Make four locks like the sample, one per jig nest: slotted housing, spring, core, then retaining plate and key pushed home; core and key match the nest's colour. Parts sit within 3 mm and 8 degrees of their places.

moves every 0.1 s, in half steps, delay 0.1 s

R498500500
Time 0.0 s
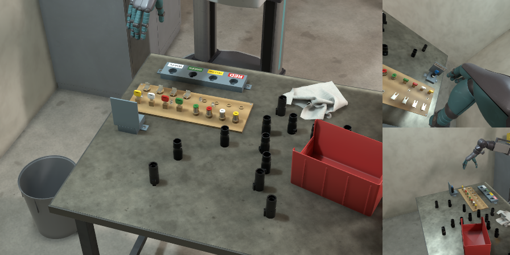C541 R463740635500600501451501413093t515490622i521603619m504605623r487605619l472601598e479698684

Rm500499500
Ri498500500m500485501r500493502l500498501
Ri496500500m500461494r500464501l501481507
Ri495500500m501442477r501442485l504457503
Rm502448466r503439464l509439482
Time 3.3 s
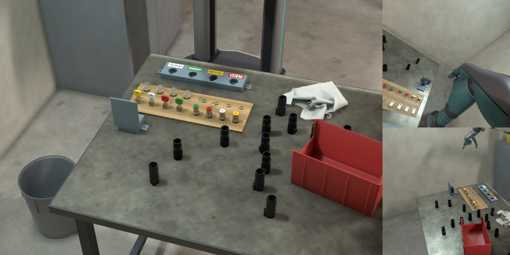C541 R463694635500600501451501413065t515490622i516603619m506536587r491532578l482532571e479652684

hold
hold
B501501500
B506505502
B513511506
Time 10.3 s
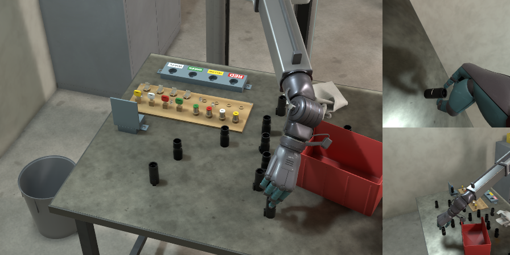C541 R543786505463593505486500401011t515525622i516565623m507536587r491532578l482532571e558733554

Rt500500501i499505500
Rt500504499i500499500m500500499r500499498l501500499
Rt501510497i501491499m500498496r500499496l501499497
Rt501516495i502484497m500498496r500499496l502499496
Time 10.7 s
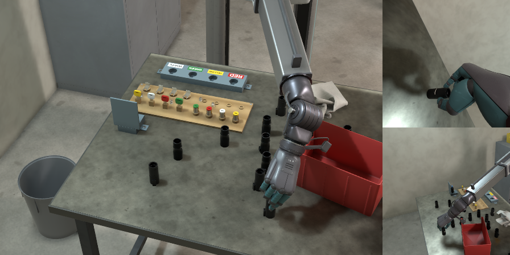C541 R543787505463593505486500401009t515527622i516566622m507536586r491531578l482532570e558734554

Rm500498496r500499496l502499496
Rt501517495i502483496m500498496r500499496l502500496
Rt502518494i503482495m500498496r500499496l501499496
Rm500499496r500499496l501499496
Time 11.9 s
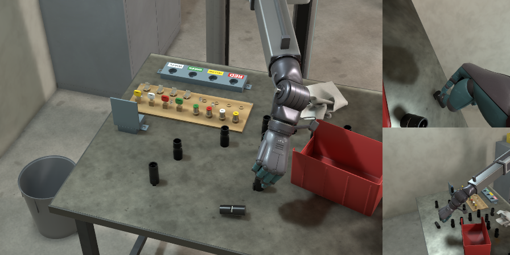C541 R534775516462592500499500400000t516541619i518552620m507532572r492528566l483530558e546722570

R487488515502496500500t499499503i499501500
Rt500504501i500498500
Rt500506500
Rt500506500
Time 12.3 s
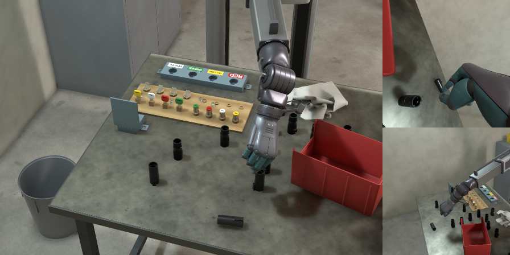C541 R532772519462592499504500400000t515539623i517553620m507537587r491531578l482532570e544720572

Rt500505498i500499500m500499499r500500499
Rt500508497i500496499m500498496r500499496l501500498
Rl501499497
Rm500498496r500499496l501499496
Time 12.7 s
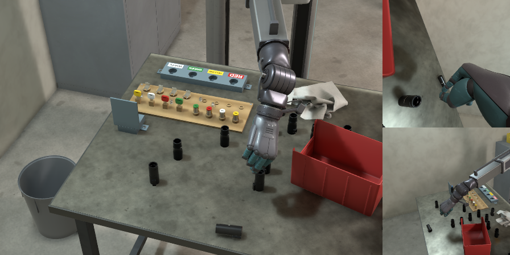C541 R532772519462592499504501400000t516541622i517552620m506537586r491531577l482532569e544720572

R492502496500500492500t500506498i500498499
R477508489499504476500t499497500i499506502m500499498r500500499l501501501
R463518482500508460500t499485500i498517503m500499501r500501502l500501502
R451526476499512444500t499479500i498521503m500500501r500501503l499502504
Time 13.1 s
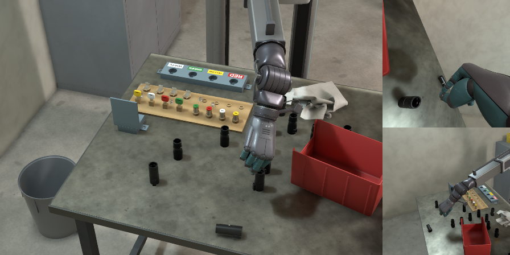C541 R529774518473596500501500400000t515539622i517555621m506536585r491530575l483531566e536721569

R445530473499512434500t500483499i499517501m500500502l500501502
R440530471497512432500l500501502
R440532471493514432500
R441534473491514432500t500499500
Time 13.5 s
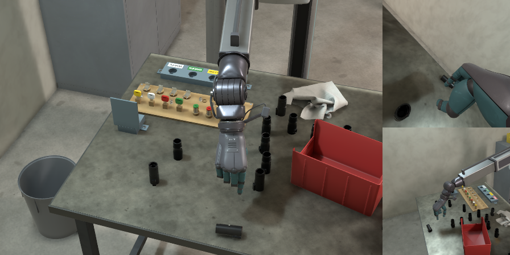C541 R520780512519598499493501400020t515521622i515575623m506536587r491531578l482533569e509729564

R445532475491512436500l500500501
R457526480491510448500
R469520488494508464500
R484510495497504482500l500500501
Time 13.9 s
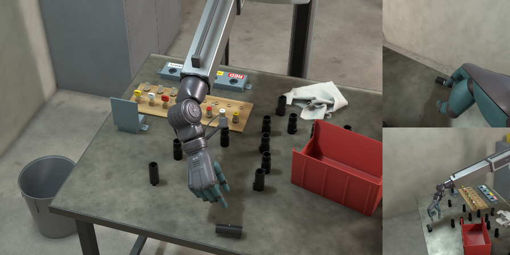C541 R512786507556582491484500401021t515520622i515575623m506536587r491531578l482533569e490742562

hold
hold
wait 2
R500500500
R502500500500500498500
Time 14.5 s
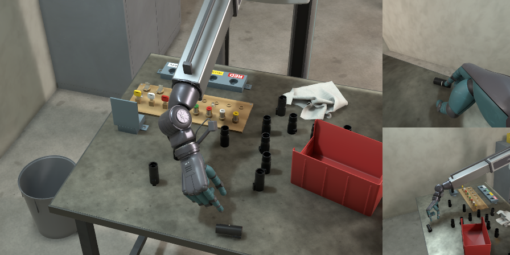C541 R511787506560579490483500401021t515520622i515575623m506536587r491531578l482532570e489743562

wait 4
R498500500
hold
B502500500
B512501501
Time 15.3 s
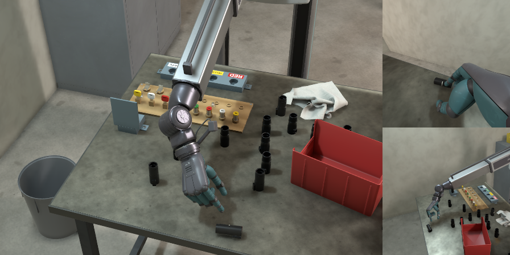C541 R511787506561579490483500401021t515520622i515575623m506536587r491531578l482532570e488743562

B525502502
B533503502
B532503502
B522502502
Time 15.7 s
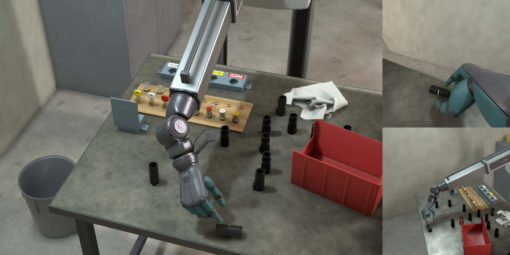C541 R509787493561579490484500401021t515520622i515575623m506536587r491531578l482532570e487743549

hold
hold
hold
hold
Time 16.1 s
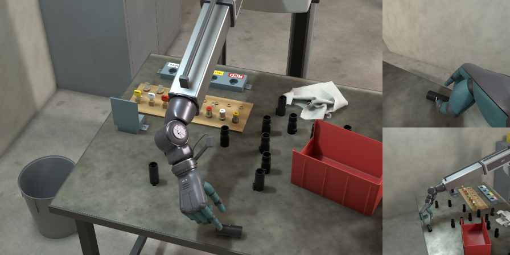C541 R509787492561579490484500401021t515520622i515575623m506536587r491531578l482532570e487743548

hold
hold
hold
hold
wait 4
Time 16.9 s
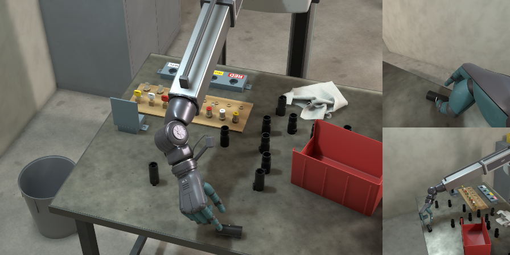C541 R509787492561579490484500401021t515520622i515575623m506536587r491531578l482532570e487743547

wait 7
R500516500500502500500t500501500i500491499
R500532500t500505500i500488499
R502538498500502500500i500491499
R500536500500502500500
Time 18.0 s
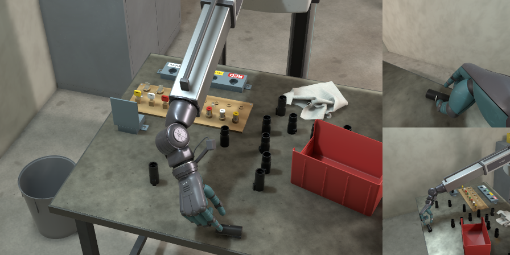C541 R510791492561579490483500401014t515522622i515566623m506536587r491531578l482532570e487748547

R500530500t500504500i500498500
R498524500i500500501
R498514500t500504500
Rt500502500
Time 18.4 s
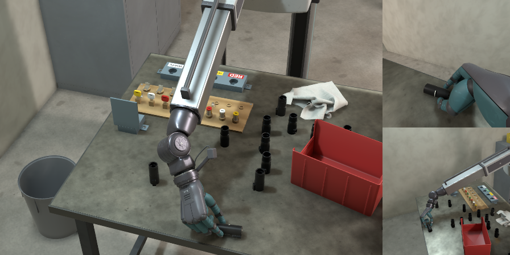C541 R510797491561579489483500402010t515526622i515565623m506536587r491531578l482532570e487752547

Rt501508498i501492499m500499497r500499497l501500499
R500500500t501515495i502485496m500498496r500499496l502499496
Rt501517494i502483495m500498496r500499496
Rt501519494i503481495m500498496r500499496l502499496
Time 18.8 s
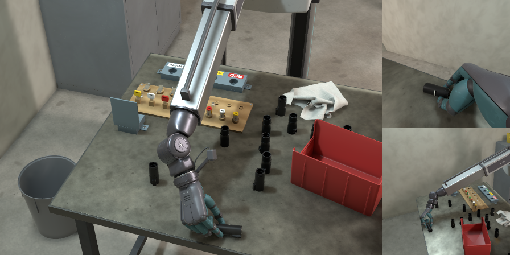C541 R510797491561579489482500402006t515528622i516563622m506535584r491531576l482532567e487752547

Rm500498496r500499496l501499496
Rm500499496r500499496
Rt502519494i503483495m500499496r500499496l501500496
Rm500499496r500499496l501500496
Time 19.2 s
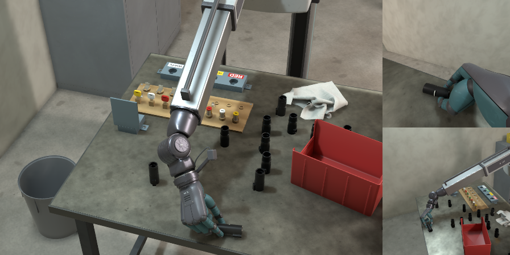C541 R510797491561579489482500402005t515527622i516562622m506533579r492529572l483531563e487752547

R498496502500500502500m500499496r500499496
R501478510503498510500m501499496r500499496l500500497
R503456522503494520500m501499496r500500496
R508450540504488538500
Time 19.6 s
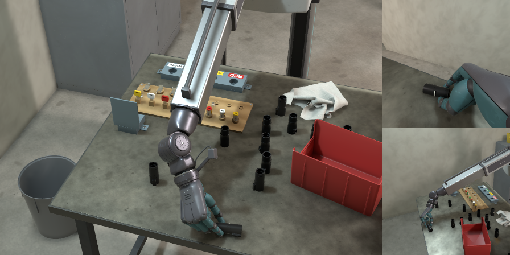C541 R510795493556582491484500401004t515528622i516563622m507532574r492528567l483531558e490746549

R511454554505484554500t503519494m500500497r500500497
R513456561505480562500
R513458563503480562500
R513460563501480562500
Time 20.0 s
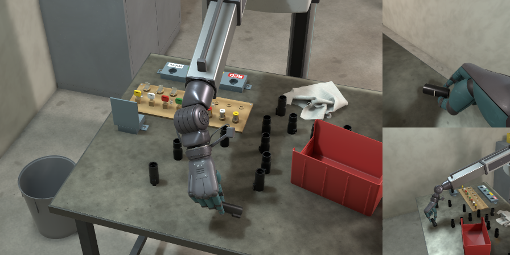C541 R511785505522598497496498400004t515528622i516563622m507532571r492528565l483531557e504730559

R513460565499480564500
R513462565497482562500
R515464567495482562500
R513466567491480563500
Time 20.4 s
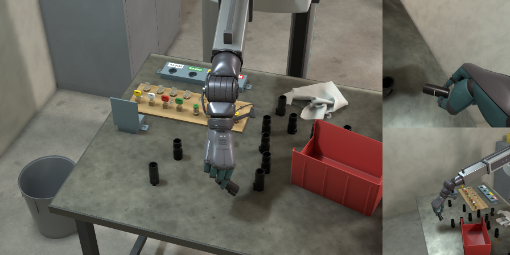C541 R512777519477597495510497401004t515528622i516563622m507532571r492528565l483531557e521723575

R513466567489480563500
R511468568487482561500
R509470566487482559500
R509476556488484549500
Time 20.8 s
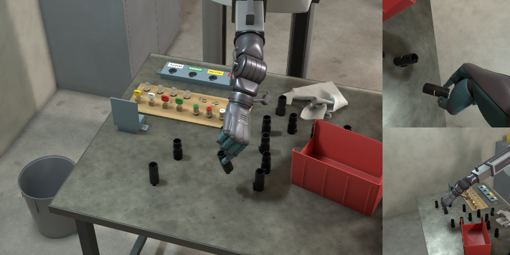C541 R513769533438576481526496403004t515528622i516563622m507532571r492528565l483531557e535724595

R506482540490488535500
R503492520495494520500
hold
hold
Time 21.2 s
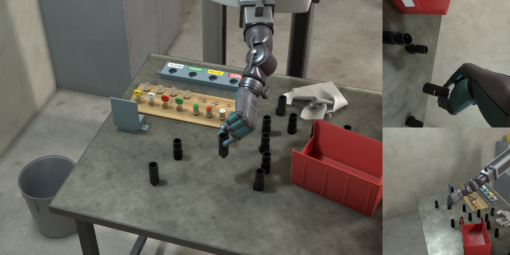C541 R514765540425560471533497406004t515528622i516563622m507532571r492528565l483531557e538726603

hold
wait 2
R496500500
hold
R496502498
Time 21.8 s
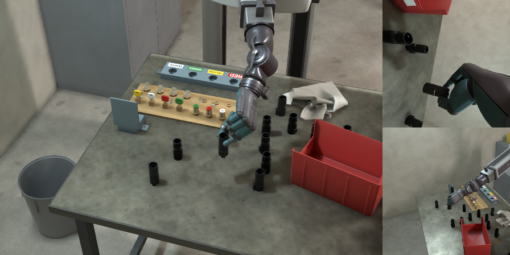C541 R513765540425560472533497406004t515528622i516563622m507532571r492528565l483531557e538726603

hold
hold
R498500500
B498499500
B492497500
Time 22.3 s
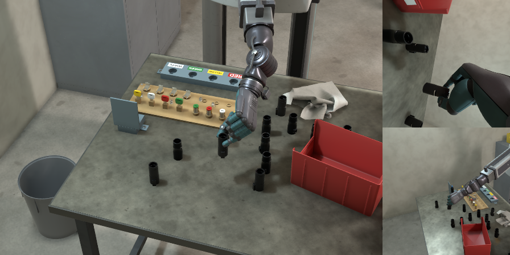C541 R513765540425560472533497406004t515528622i516563622m507532571r492528565l483531557e538726603

B484494500
B475491500
B466488499
R498496504498500500500 B458486499
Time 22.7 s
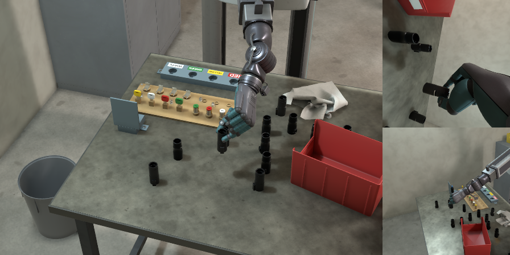C541 R513766548425560472533498406004t515528622i516563622m507532571r492528565l483531557e537726614

Rt504519493m500501499r500501498l501500500 B452484500
B446481500
B441479499
B438478499
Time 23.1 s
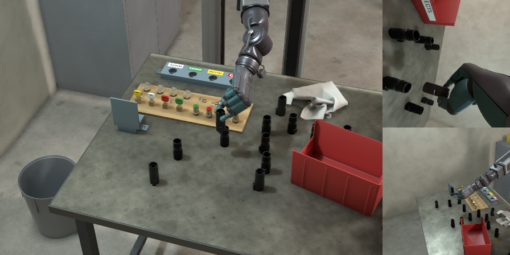C541 R512765571425559472533497406004t517528622i516563622m507533570r492529565l483531556e537726639

Rt501518494r500500498 B435477499
B433477499
B434477499
B436477500
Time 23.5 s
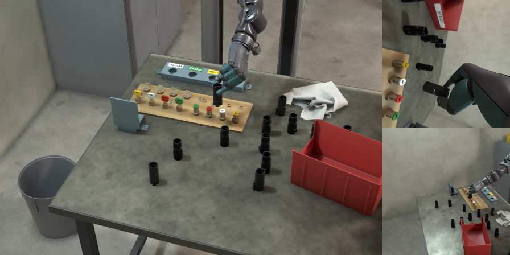C541 R511765601425559472533497406004t517528622i516563622m507533570r492529564l483531556e536726668

B438478500
B441480499
B447482499
B454484500
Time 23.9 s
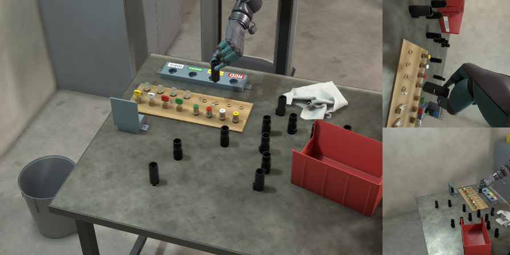C541 R510765629425559472533497406004t517528622i516563622m507533570r492529564l483531556e535726695

B460486500
B468488499
B476491499
B485495500
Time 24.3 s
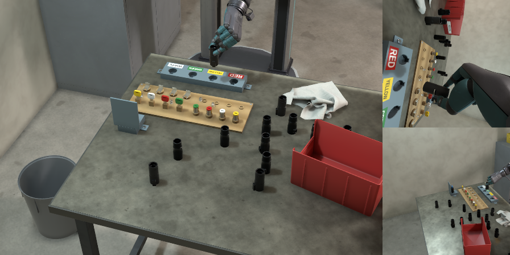C541 R509765646425559472532497405004t517528622i516563622m507533570r492529564l483531556e535726710

Rt500518494
hold
hold
hold
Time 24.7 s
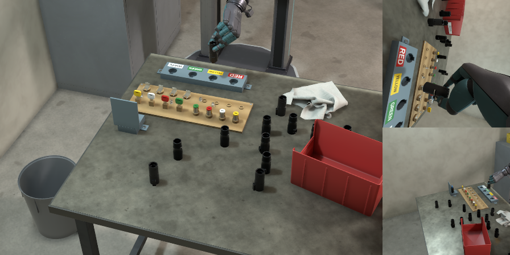C541 R509765648425559472532497405004t516529622i516563622m507533570r492529564l483531556e535726712

hold
hold
hold
R500520498498508500500
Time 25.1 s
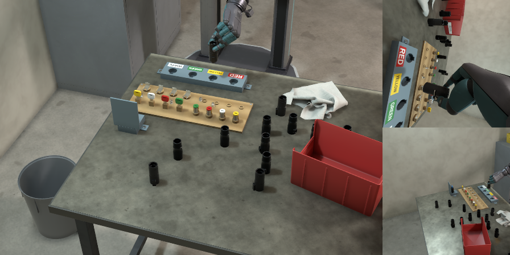C541 R509765649425559472532497405004t516529622i516563622m507533570r492529564l483531556e535726712

R502540500496514500500
R504554500496520502500
R504560500496522502500
R504554498496520502500
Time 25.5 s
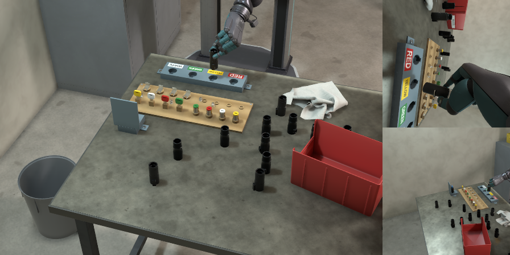C541 R510776649421558481519494402004t516529622i516563622m507533570r492529564l483531556e540736709

R504542498498516502500
R500524500
hold
hold
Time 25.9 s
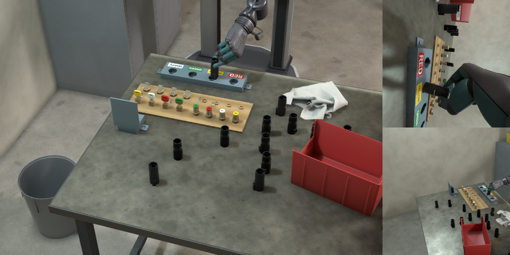C541 R511781649419557486512493401004t516529622i516563622m507533570r492529564l483531556e543742706

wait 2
R496500496
R494500496
R492502496
R492502496
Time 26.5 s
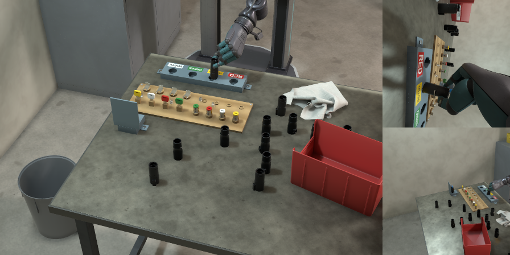C541 R510781649419557486513493401004t516529622i516563622m507533570r492529564l483531556e542742706

R494502496
R494504496
hold
R498506500
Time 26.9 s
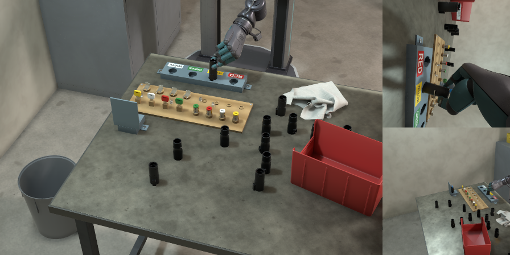C541 R509782648419557486513493401004t516529622i516563622m507533570r492529564l483531556e541743705

R498508500
R498508500500502498500
R498510498
R498500498500500500500
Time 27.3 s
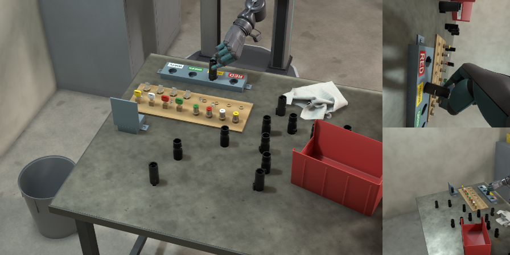C541 R509783648419557486512493401004t515528622i516563622m507533570r492529564l483531556e542744705

R498494500
hold
hold
hold
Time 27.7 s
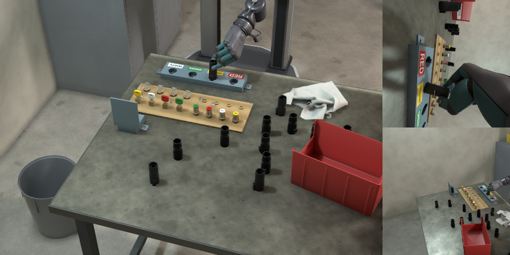C541 R509783648419557486512493401004t515528622i516563622m507533570r492529564l483531556e542743705

hold
R498488500
R498476502
R498472500
R498474500
